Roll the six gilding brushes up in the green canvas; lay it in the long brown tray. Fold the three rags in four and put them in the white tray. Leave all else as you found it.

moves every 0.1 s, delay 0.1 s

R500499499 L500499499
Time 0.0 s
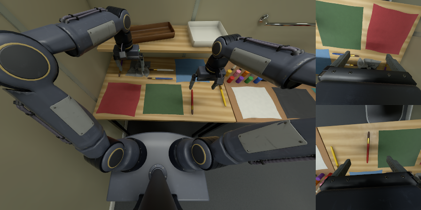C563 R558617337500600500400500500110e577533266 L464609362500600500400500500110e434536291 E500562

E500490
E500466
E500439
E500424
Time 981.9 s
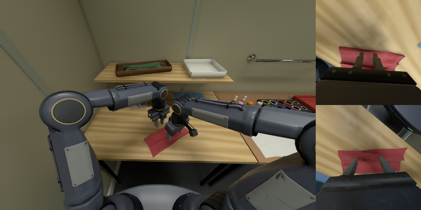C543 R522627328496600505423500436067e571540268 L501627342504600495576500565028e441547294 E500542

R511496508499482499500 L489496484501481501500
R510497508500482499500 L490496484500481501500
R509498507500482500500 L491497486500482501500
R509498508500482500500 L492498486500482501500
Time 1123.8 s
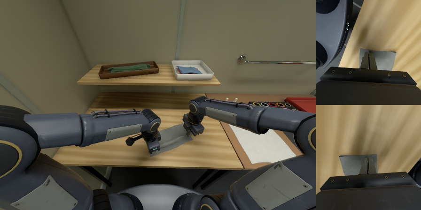C542 R544635334500600500537500407002e577540272 L492635313500600500462500593002e441535269 E500542

R498505503 L498505502
R499504503 L498504502
R499502502 L499502502
R499502501 L499501501
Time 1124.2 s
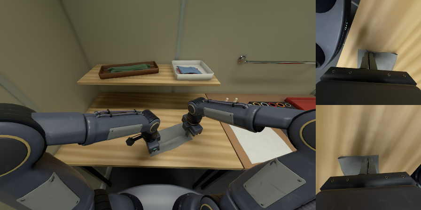C542 R544637335500600500537500407002e576541275 L491637314500600500462500593002e442536271 E500542

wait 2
L500500500
hold
R500502499500500500530 L500500500500500500530
hold
L500500499
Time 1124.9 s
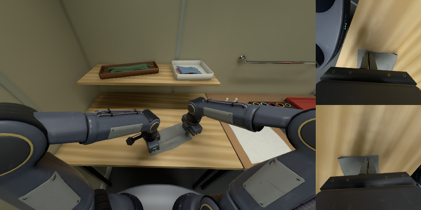C542 R544637336500600500537500407002e576541275 L491637315500600500462500593002e442536271 E500542

hold
hold
hold
hold
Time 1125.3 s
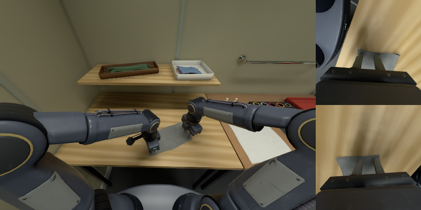C542 R543637336500600500537500407031e576541275 L491637315500600500462500593032e442536271 E500542

hold
hold
L500500498
R501502497
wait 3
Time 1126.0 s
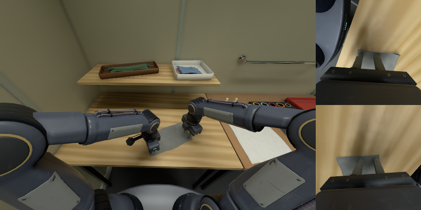C542 R544637335500600500537500407031e576541275 L491637314500600500462500593032e442536271 E500542

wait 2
R500499498 L500497499
R500495499 L500493499
R499490500 L500489500500501500500
R498486500500502501500 L499487502500503500500
R497487498500509501500 L500488505500509500500
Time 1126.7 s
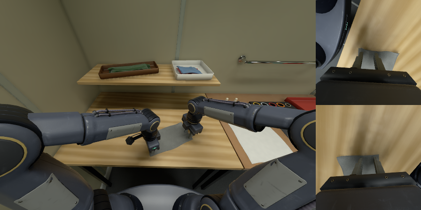C542 R544635335500600500537500407032e576540274 L491635314500600500463500593032e441536270 E500542

R497490497500515501500 L501490508500515499500
R495492494500518501500 L502491511500517499500
R494492492500518501500 L502492513500518499500
R492493490500518500500 L503493515501518499500
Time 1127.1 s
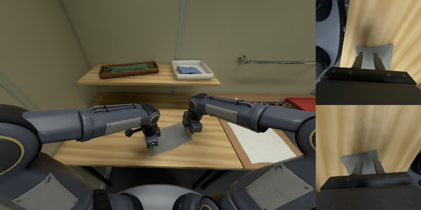C542 R542630334498600500516501401032e576539270 L492630319501600500484501599032e440536271 E500542

R491493489500518500500 L504494517501518499500
R491494489500518501500 L505495518500518499500
R490495489500518501500 L505495518500518499500
R490496489500517501500 L505496517500517500500
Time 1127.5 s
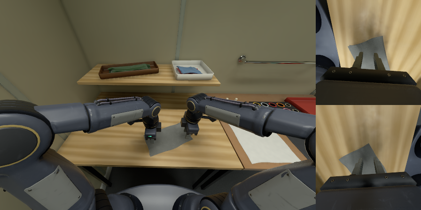C542 R538628330498600501489501401032e576539267 L494627326503600499511501599032e442537276 E500542

R490497489500517501500 L505497516501517500500
R490498490500518501500 L505498515500518499500
R490499492500518501500 L505499513500518499500
R490499493500518501500 L506500512500518499500
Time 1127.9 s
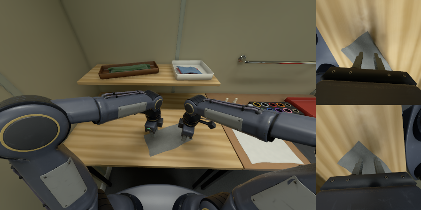C542 R534627326497600502463500407032e576538264 L496626333503600498537500593032e444539282 E500542

R490500493500517501500 L507500510500518499500
R490500494501517501500 L507500510500517499500
R490501494501518501500 L508500510499517499500
R489501494500518500500 L509501509499518499500
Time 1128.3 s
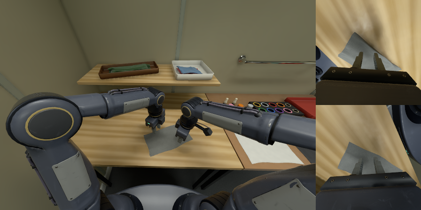C542 R530627323496600503443500418032e575538264 L499627337504600497557500582032e446540286 E500542

R489502494500518500500 L510502509499518499500
R489502495501518501500 L510502509500518499500
R489503495501518501500 L511503508500518499500e510506511
R489503495500516501500 L511503506499516499500
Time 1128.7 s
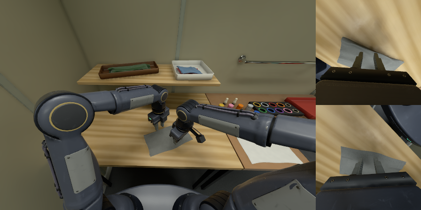C542 R525628321496600505421500439032e574538264 L504628342504600494579500561032e450544293 E500542

R489503496500515501500 L511503505499515499500
R491503497501513501500 L509503505500513499500
R493503497501510500500 L507503503500510499500
R495502497500507500500 L505502502500507500500
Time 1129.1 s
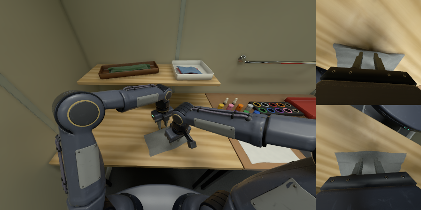C542 R521630320497600507410500456032e572537266 L508629345504600493590500543032e453547297 E500542

R497501498500505500500 L502501501500504500500
R498500499 L501500500500502500500
hold
hold
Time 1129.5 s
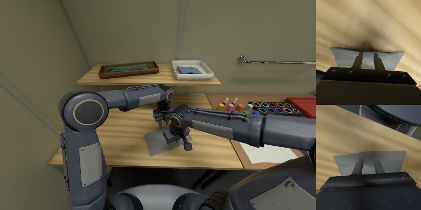C542 R520630319497600507407500462032e572537266 L509630345503600492593500538032e453547298 E500542

hold
R500503499500500500508 L500502498500500500508
R500506499 L500506497
R500510499 L500510497
R499512498 L500512497
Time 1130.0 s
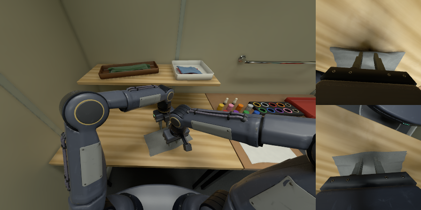C542 R520632319497600507407500462032e572537267 L509631345503600492593500538036e453547299 E500542

R499512498 L500512497
R500510499 L500510498
R500507499 L500507499
R500505499 L500505499
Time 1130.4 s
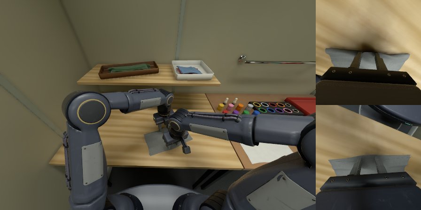C542 R520637319497600507407500462040e570538270 L510636344503600492593500538040e454548300 E500542

R500504499 L500503499
hold
hold
R500504499500500500497 L500502499500500500497
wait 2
